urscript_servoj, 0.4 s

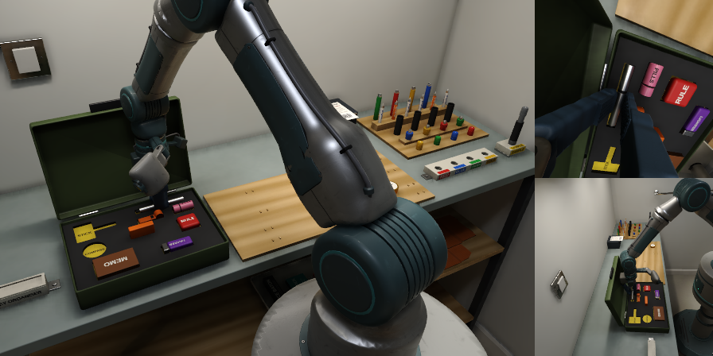R joints -15 44 96 2 43 -78, 577 153 918, -7 0 -100, -100 -3 7, 13. Torso joints 244. Base. Camera -265 309 1572, 73 -37 -57, -44 -90 2
servoj([-0.2650, 0.7758, 1.6791, 0.0296, 0.7488, -1.3569])
rq_move(219)
set_torso([0.244])
set_base([0.000, 0.000, 0.0000])

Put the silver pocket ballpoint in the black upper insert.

servoj([-0.2648, 0.7547, 1.6807, 0.0300, 0.7678, -1.3572])
